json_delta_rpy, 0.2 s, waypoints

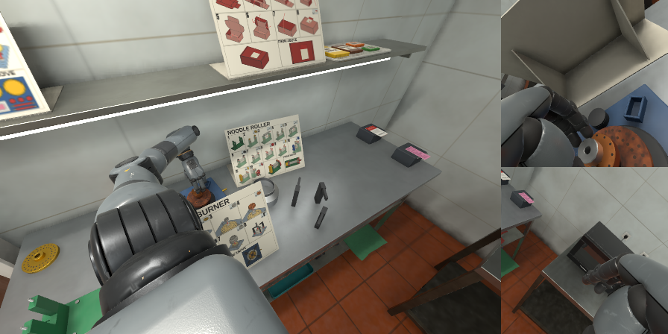R 511 -330 586, 0 0 -100, 100 0 0, 96, tips 17 -13 122, 29 106 123, 6 107 125, -18 107 121. L 231 668 120, 1 0 -100, -10 99 0, 33, tips 17 -22 124, 26 -72 125, 6 -72 125, -13 -40 66. Base. Head 54 43. Camera 99 68 767, 43 60 -68, 81 -58 0

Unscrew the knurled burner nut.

{"right": {"position": {"x": -0.4, "y": -0.5, "z": 0.0}, "thumb": {"thumb_x": 0.0, "thumb_y": 0.1, "thumb_z": 0.0}}, "left": {"position": {"x": 0.3, "y": 0.3, "z": 1.3}, "rotation": {"roll": 0.3, "pitch": 0.9, "yaw": -26.0}, "thumb": {"thumb_x": 0.1, "thumb_y": -0.1, "thumb_z": 0.0}, "index": {"index_x": 0.1, "index_y": 0.1, "index_z": 0.0}, "middle": {"middle_x": 0.0, "middle_y": -0.2, "middle_z": 0.0}, "ring": {"ring_x": -0.2, "ring_y": 0.0, "ring_z": 0.1}}}
